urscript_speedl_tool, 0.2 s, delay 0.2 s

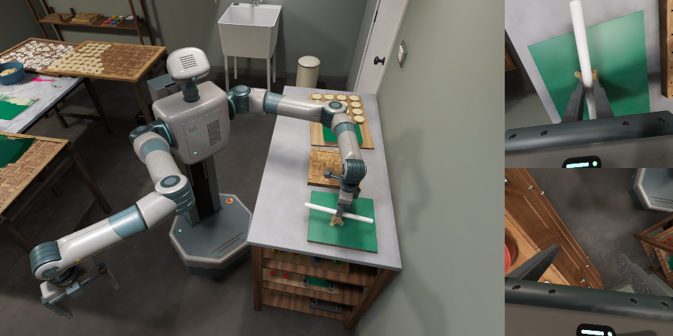R -501 921 331, 0 100 0, 79 0 61, 128. L 348 1027 718, 0 100 0, 32 0 95, 19. Base. Camera 1971, -1 72 69, 100 1 0

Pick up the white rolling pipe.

speedl(in_tool([0.000, 0.000, 0.000, 0.00, 0.00, 0.00]), a=5) # right
rq_move(0) # right
speedl(in_tool([0.001, -0.002, 0.067, 0.00, 0.00, 0.00]), a=5) # left
rq_move(254) # left
set_base([0.000, 0.000, 0.00])
